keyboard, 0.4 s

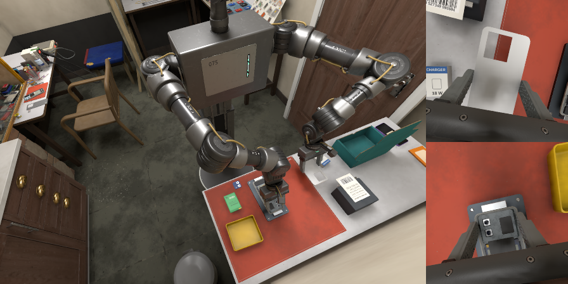R 193 892 279, 13 93 -34, -93 0 -36, 62. L 370 836 432, 11 95 -30, -93 0 -36, 75. Base. Camera 940, -7 81 58, 100 9 0

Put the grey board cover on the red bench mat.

R> f1 x16 L> x11
